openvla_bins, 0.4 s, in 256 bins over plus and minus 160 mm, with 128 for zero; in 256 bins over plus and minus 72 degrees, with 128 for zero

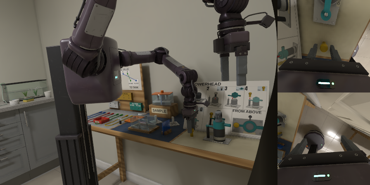R 264 -39 529, 9 98 15, -12 16 -98, 110. L 283 197 1011, 10 98 15, -57 18 -80, 40. Base. Camera 412, -10 -98 -15

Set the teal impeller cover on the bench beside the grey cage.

128 128 128 128 128 128 255 127 124 127 128 128 128 93 128 128 128
